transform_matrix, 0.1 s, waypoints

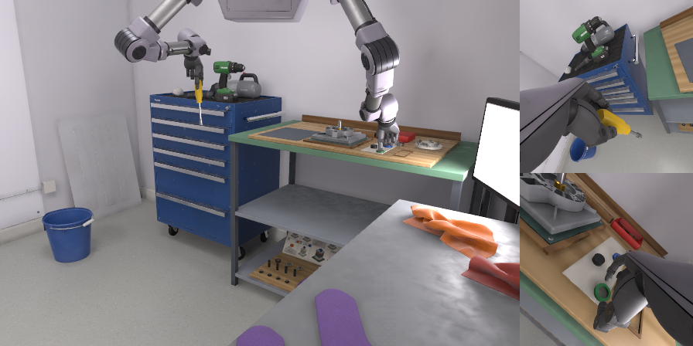R 229 -444 863, 0 0 -100, 97 -24 0, 24, tips 16 19 109, 23 73 110, 5 44 74, -11 40 66, -27 38 60. L 321 361 1088, 0 0 -100, -98 -17 0, 20, tips 15 -27 124, 22 -63 125, 5 -62 125, -12 -43 56, -28 -40 50. Base. Camera -1446 -301 1243, 94 20 -29, 21 -98 1
right matrix: 0.240 0.971 -0.002 0.229 0.971 -0.240 0.002 -0.444 0.001 -0.002 -1.000 0.863; gripper: 0.024; thumb: 0.016 0.019 0.109; index: 0.023 0.073 0.110; middle: 0.005 0.044 0.074; ring: -0.011 0.040 0.066; little: -0.027 0.038 0.060
left matrix: 0.175 -0.985 -0.001 0.321 -0.985 -0.175 0.000 0.361 -0.001 0.001 -1.000 1.088; gripper: 0.020; thumb: 0.015 -0.027 0.124; index: 0.022 -0.063 0.125; middle: 0.005 -0.062 0.125; ring: -0.012 -0.043 0.056; little: -0.028 -0.040 0.050
base: 0.000 0.000 0.000

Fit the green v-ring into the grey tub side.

right matrix: 0.226 0.974 -0.002 0.230 0.974 -0.226 0.000 -0.444 0.000 -0.002 -1.000 0.858; gripper: 0.025; thumb: 0.016 0.019 0.108; index: 0.024 0.074 0.110
left matrix: 0.169 -0.986 0.004 0.320 -0.986 -0.169 0.004 0.361 -0.003 -0.005 -1.000 1.088; gripper: 0.006; thumb: 0.021 -0.065 0.107; index: 0.020 -0.039 0.115; middle: 0.005 -0.047 0.117
